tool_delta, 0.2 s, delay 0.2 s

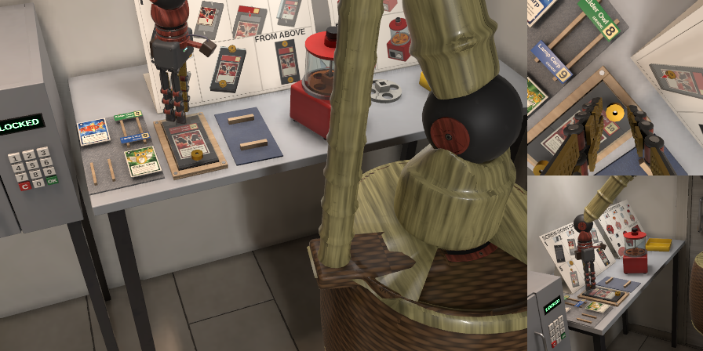R -188 724 1071, -1 100 0, 32 1 95, 33. Camera 775, 0 65 76, 100 0 0

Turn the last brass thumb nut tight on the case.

R500501500500500398500
